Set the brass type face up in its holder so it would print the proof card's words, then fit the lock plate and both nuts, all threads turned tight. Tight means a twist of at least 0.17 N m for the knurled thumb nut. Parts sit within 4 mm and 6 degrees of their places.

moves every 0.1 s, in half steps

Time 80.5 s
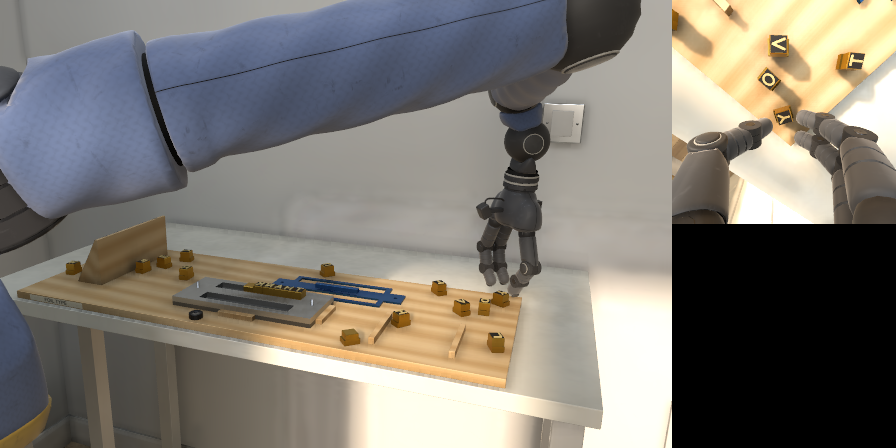C515 R579603507496600505465494593028t500474676i515525678m485525678e556490399

R499522498t500504499i500497499m500497499
R497516499t500499500i500501500m500501500
R496508500t500501500i500499500m500499500
R495502499t500498501i500501501m500501501
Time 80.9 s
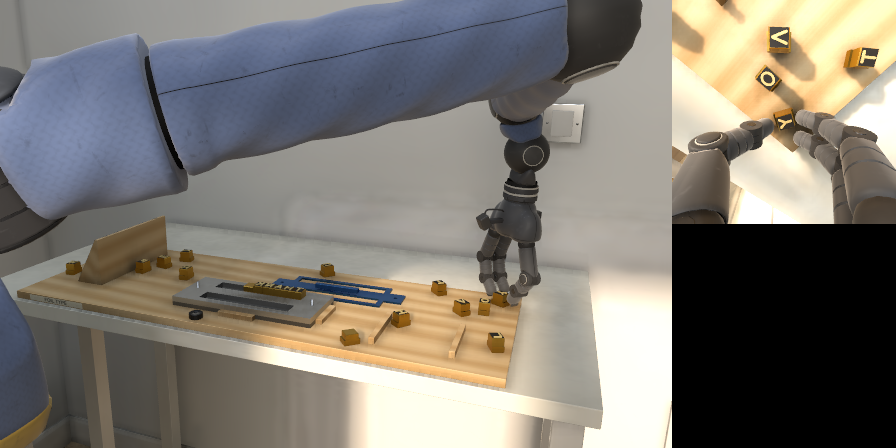C515 R579607507496600505464494593026t500475676i515524677m485524677e556492399

hold
hold
hold
Rt500504500i500495500m500495500
R498496501500502500500
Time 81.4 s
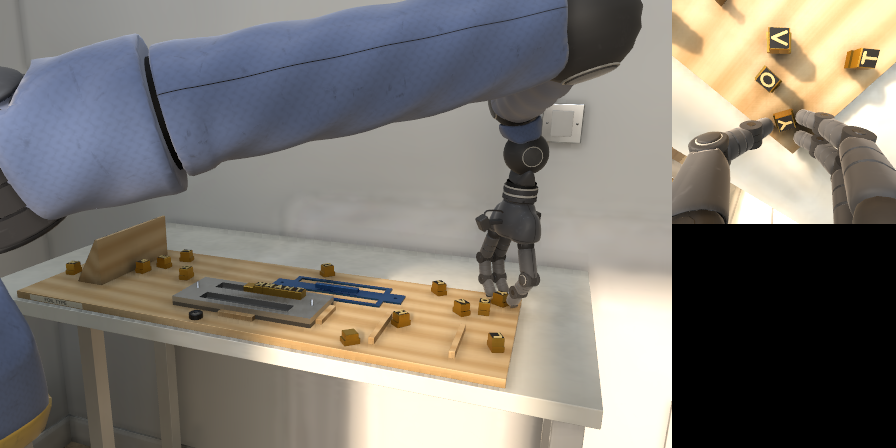C515 R579607507496600505464494593026t500475676i515524678m485524678e556492399

Rt500504500i500495500m500495500
R497496499t500504500i500495500m500495500
Rt500504500i500495500m500495500
Rt500504500i500500499m500495500
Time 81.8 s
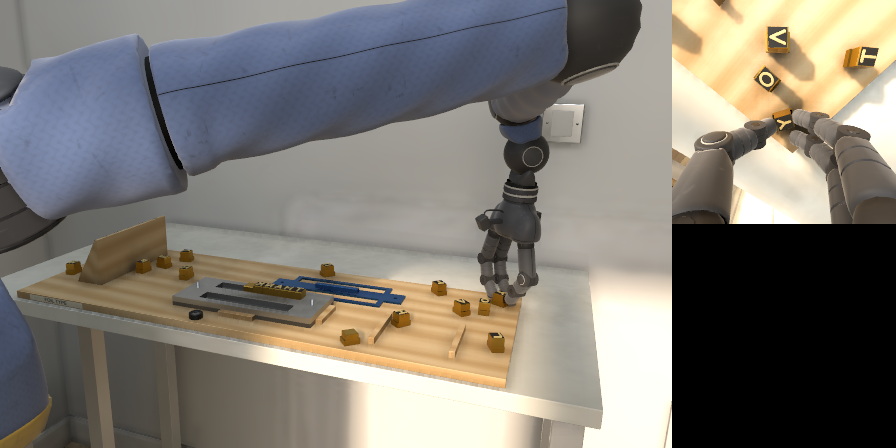C515 R579607508496600505465494594016t500480677i515519679m485517678e556492399

Rt500499500i500501500m500495500
Rm500495500
Rm500495500
Rm500495500
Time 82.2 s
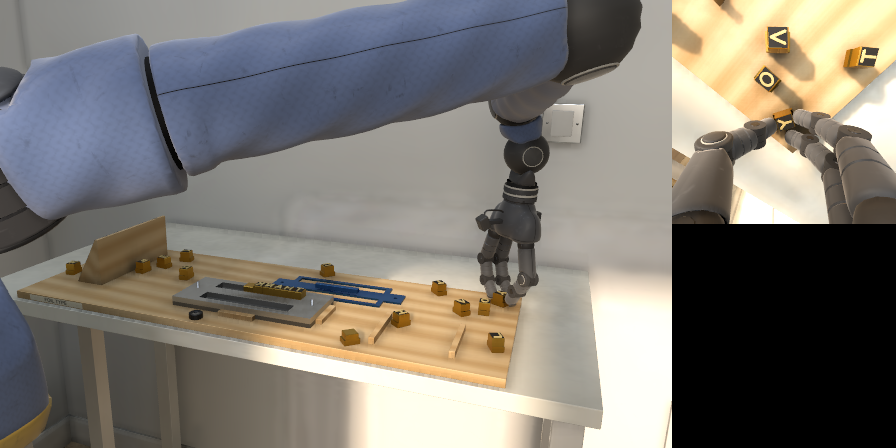C515 R579607507496600505465494594014t500479677i515521679m485511678e556492399

Rt500501500i500498500m500499500
Rt500505499i500495499m500498499
Rt500506498i500494498m500498498
Rt500504499i500496499m500498499
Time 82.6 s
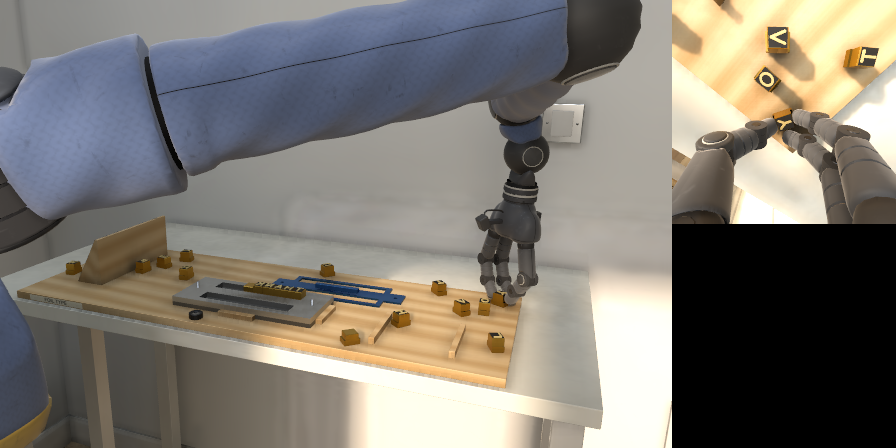C515 R579607507496600505465494594011t500481676i515519679m485509678e556492399

Ri500496499
R497496499500498500500
hold
R497494499i500495498
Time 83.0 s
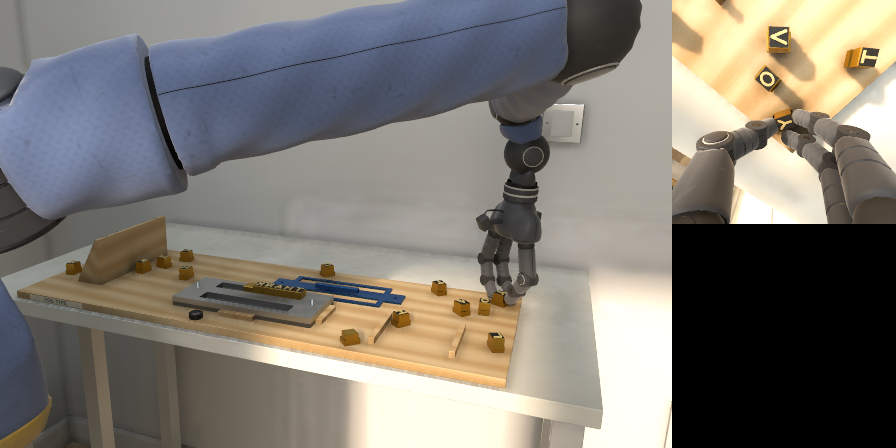C515 R579607507495600505464494593010t500481676i515519679m485507677e556492399

R496486498
R495476499t500504499
R482460501500494500500e494480506
R467448503500486500500
